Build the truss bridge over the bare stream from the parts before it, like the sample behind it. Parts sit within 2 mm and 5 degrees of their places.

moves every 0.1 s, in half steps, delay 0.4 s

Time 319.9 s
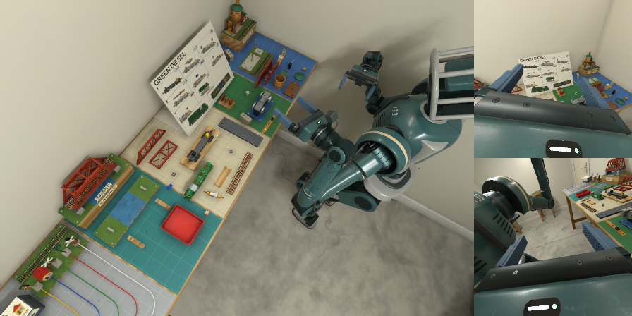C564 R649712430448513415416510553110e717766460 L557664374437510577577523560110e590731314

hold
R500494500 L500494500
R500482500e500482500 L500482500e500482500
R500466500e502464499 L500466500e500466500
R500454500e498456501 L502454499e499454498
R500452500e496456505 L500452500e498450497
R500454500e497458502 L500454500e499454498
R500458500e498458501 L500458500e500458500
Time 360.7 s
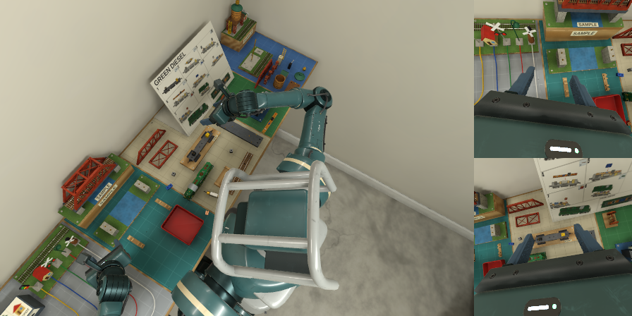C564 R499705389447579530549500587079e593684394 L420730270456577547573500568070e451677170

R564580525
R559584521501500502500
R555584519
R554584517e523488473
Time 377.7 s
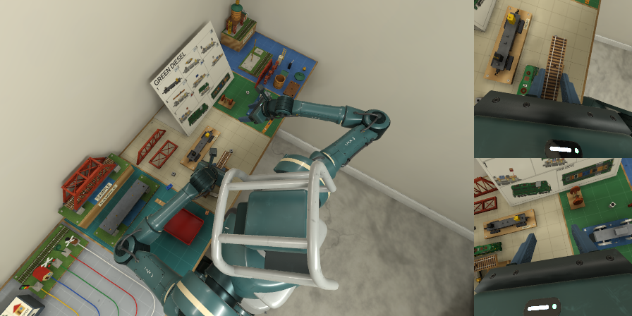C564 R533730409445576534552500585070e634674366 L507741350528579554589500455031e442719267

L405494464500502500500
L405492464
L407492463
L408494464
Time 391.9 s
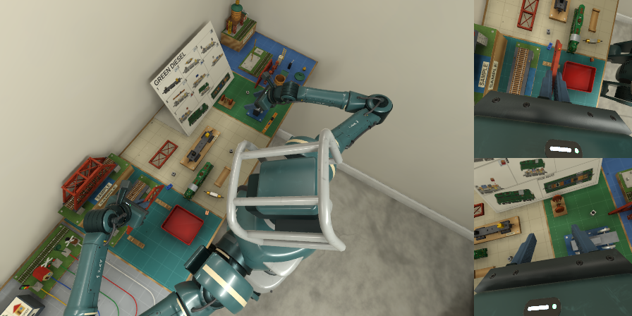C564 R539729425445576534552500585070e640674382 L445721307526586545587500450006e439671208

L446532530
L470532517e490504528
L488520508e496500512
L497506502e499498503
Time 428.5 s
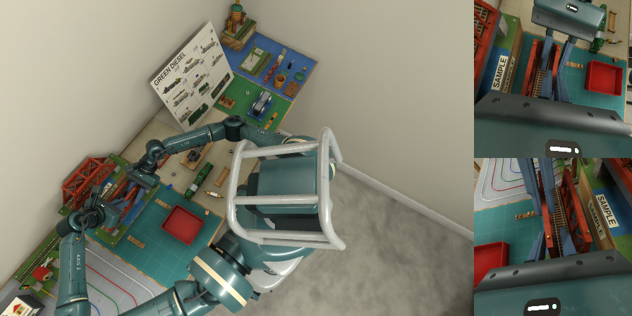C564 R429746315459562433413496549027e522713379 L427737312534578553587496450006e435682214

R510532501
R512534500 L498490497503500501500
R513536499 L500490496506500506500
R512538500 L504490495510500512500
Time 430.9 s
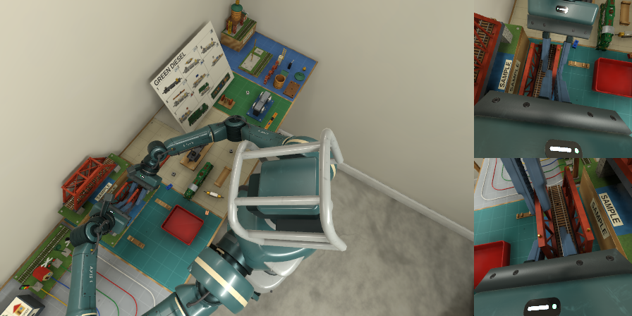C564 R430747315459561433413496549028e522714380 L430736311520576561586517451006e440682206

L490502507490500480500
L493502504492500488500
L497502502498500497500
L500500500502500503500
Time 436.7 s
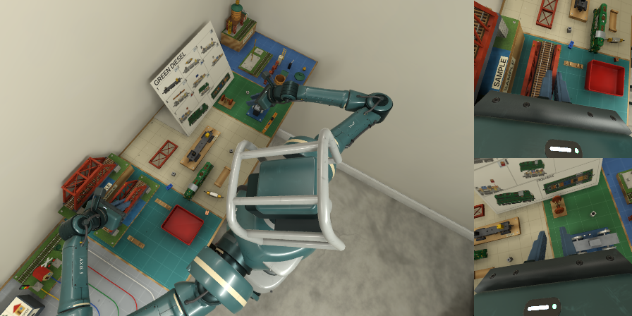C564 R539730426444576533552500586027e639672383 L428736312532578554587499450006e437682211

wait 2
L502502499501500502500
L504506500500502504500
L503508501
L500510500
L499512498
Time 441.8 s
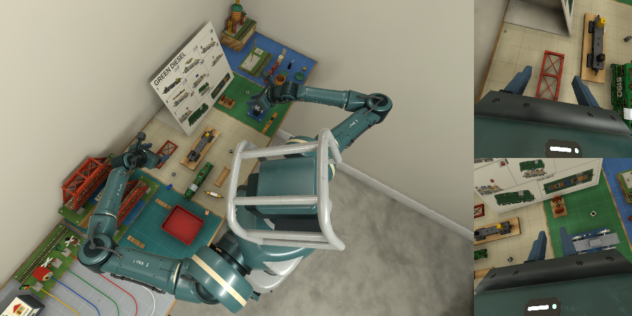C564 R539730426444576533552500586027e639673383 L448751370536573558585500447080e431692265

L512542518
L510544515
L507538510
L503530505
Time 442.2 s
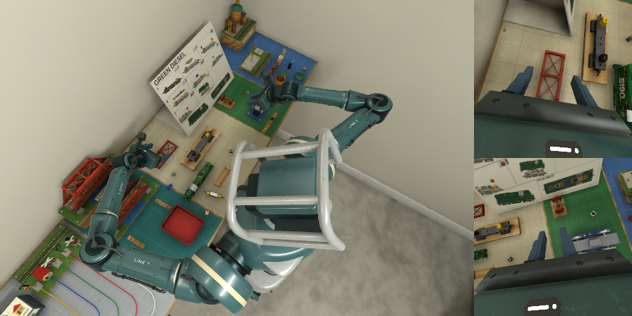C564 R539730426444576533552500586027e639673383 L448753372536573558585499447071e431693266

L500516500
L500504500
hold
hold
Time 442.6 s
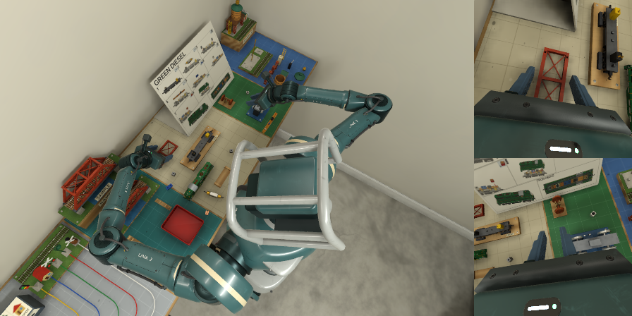C564 R539730426444576533552500586027e639673383 L450762375536573558585499447070e433698271

L500500500500500500481
hold
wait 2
L500500500500500500492
hold
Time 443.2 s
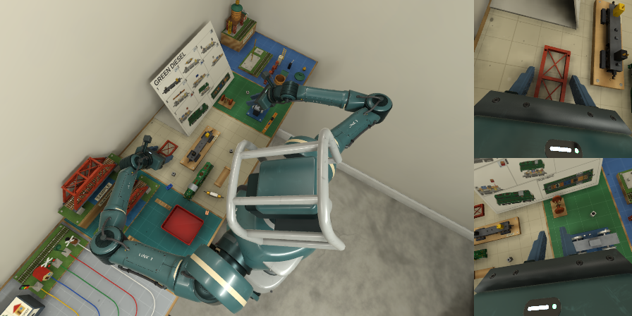C564 R539730426444576533552500586027e639673383 L450763375536573558585499448067e434699271

L500492500e498488504
L500478500500500500504
L500462500
L502454499
L500456500
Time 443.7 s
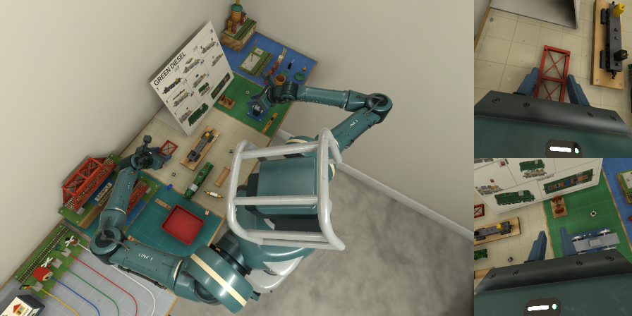C564 R539730426444576533552500586027e639673383 L450763375536573558585500447055e434699271

L500466500
L500478500
hold
hold
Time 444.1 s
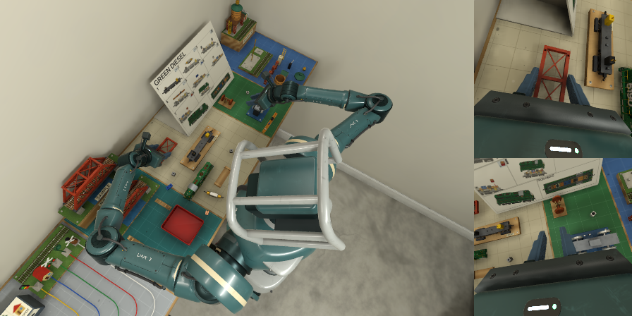C564 R539730426444576533552500586027e639673383 L450756375536573558585500448055e432694270

hold
L495478489
L492454477
L485434462
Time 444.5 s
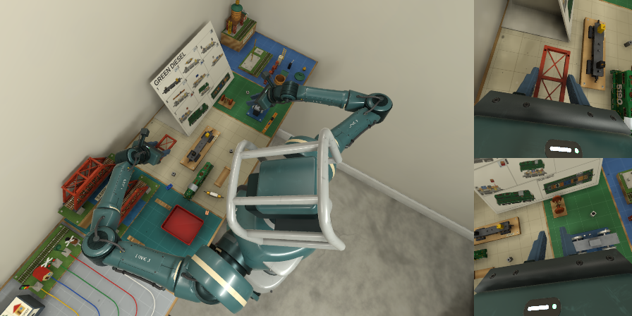C564 R539730426444576533552500586027e639673383 L450751375536573558585500447055e432691270

L481426453
L477424443499498498500
L475428435
L473434429
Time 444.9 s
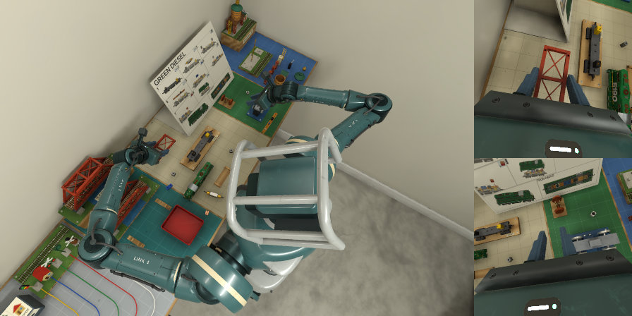C564 R539730426444576533552500586027e639673383 L449746372536573558585500448055e431688266

L470444424500500500500e501472421
L469452420
L467458416
L465464413
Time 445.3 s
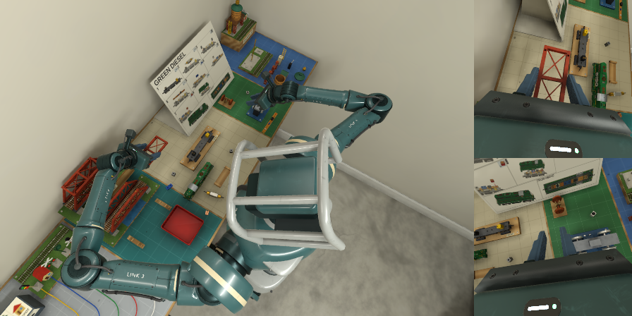C564 R539730426444576533552500586027e639673383 L444729360535573558586499449055e428680252

L464470411500498500500
L465492413
L466516415
L471542426
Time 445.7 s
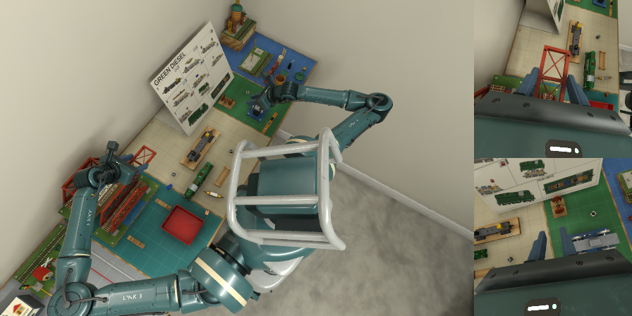C564 R539730426444576533552500586027e639672383 L437718342535573558586500449055e429676235

L477558439
L485554462
L492540484498498501500
L497524495
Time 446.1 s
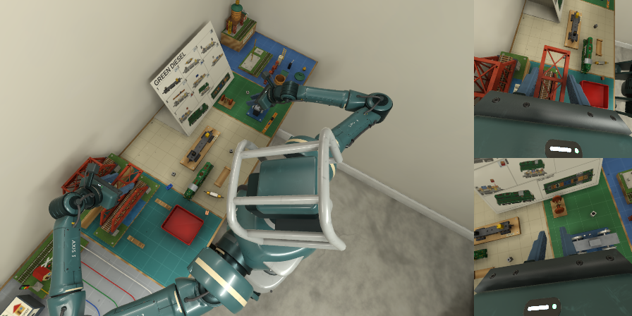C564 R539730426444576533552500586027e639672383 L429716322534573559587500450055e434678218

hold
hold
hold
L493508504
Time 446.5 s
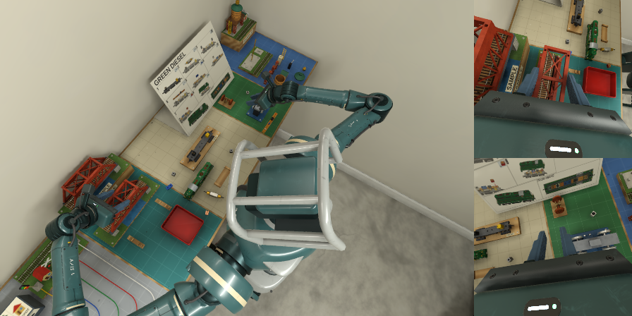C564 R539730426444576533552500586027e639672383 L425727313534573559587500450055e437681211

L487516509502500499500
L490516507
L497512502
L500510500e498496501
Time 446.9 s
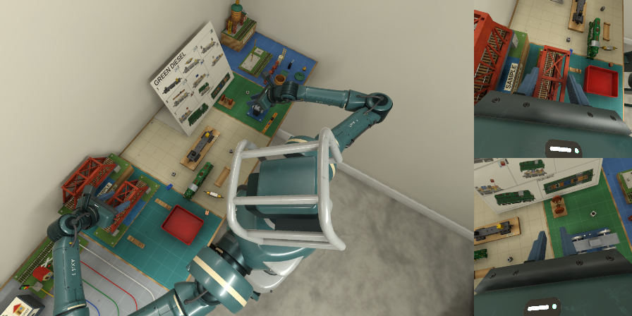C564 R539730426444576533552500586027e639672383 L425728313534574559587500450055e437682211

L500510500
L500508500
L500506500
hold
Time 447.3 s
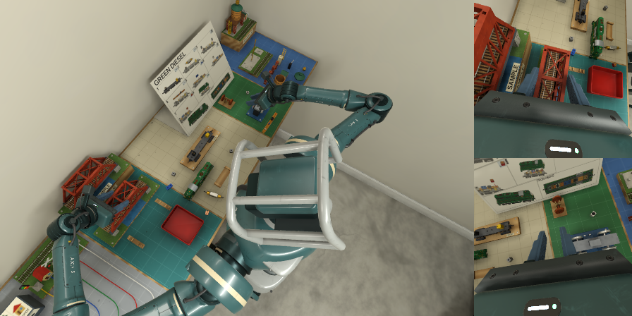C564 R539730426444576533552500586027e639672383 L424731314534573559587499450055e436683213

L500502500
hold
hold
L499500498
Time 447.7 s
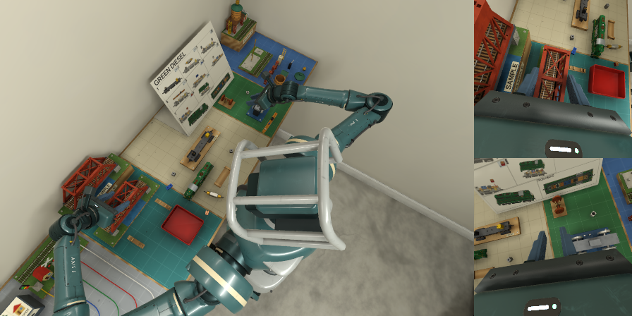C564 R539730426444576533552500586027e639672383 L424733314534573559587499450055e436682213

hold
L499500498
L499500498500500500515
hold
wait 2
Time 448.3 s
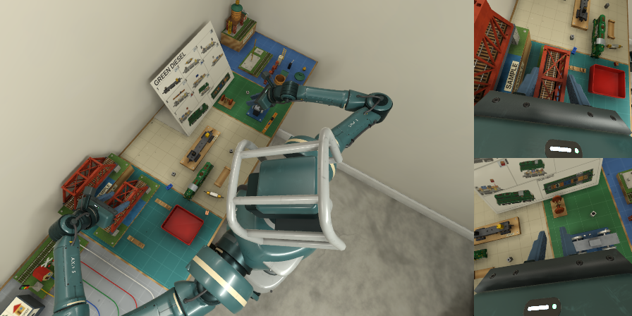C564 R539730426444576533552500586027e639672383 L423733314534573559587499450055e436682213

hold
hold
L500474500500500500540
L503450498
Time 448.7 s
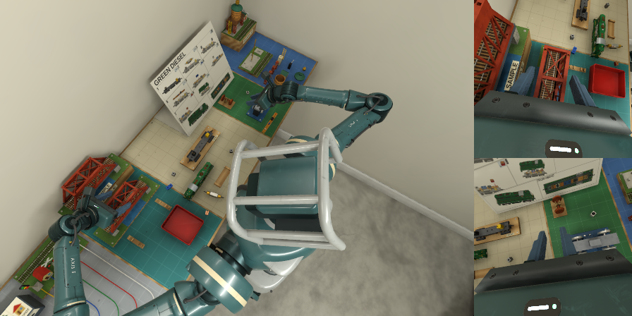C564 R539730426444576533552500586027e639672383 L423733314534573559587499450070e436682213

L522446479
L543454456
L558466439
L566480429
L569486427500502500500
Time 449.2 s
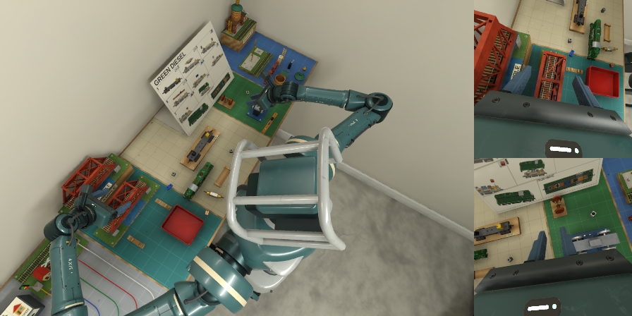C564 R539730426444576533552500586027e639672383 L424726313534573559587500451087e436681212

L571486426
L569486429e574512433
L562488434e576516444
L549490447e564514459
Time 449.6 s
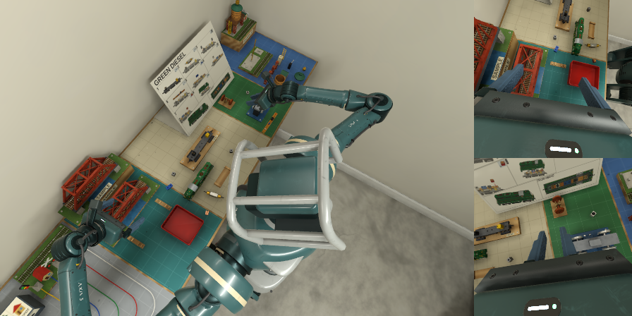C564 R539730426444576533552500586027e639672383 L437719299534573559587500451110e445680198

L535492466e541510476
L518498484
L504500495
hold
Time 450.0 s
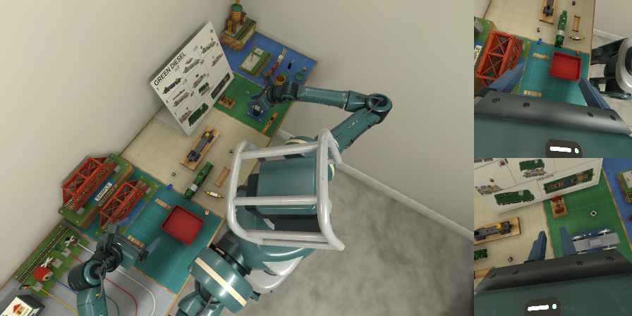C564 R539730426444576533552500586027e639673383 L451716283533573559587500451110e461683183

hold
hold
hold
hold
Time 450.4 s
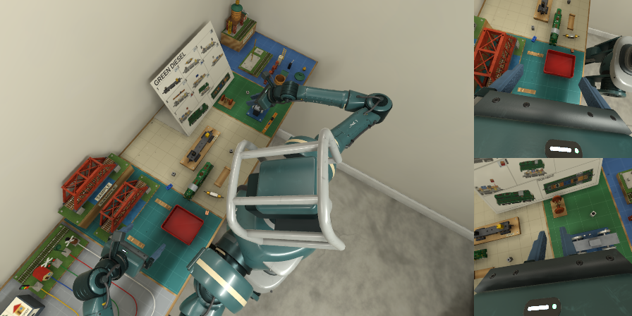C564 R539730426444576533552500586027e639673383 L454715280534573559587500450110e467684180

hold
hold
hold
hold
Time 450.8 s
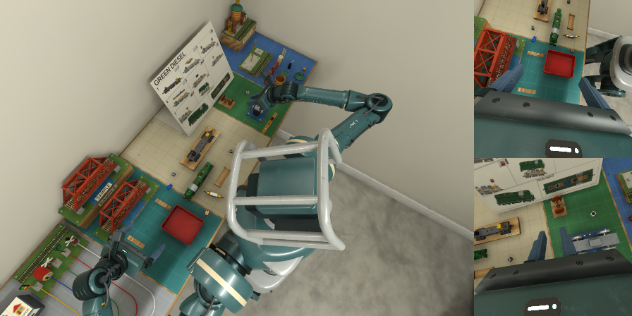C564 R539730426444576533552500586027e639673383 L454715280534573559587500450110e467684180

hold
hold
hold
hold
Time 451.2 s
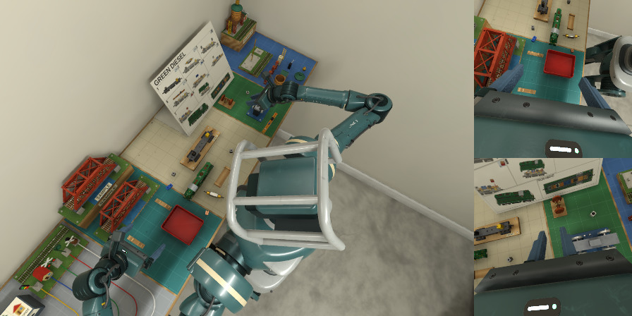C564 R539730426444576533552500586027e639673383 L454715280534573559587500450110e467684180

done
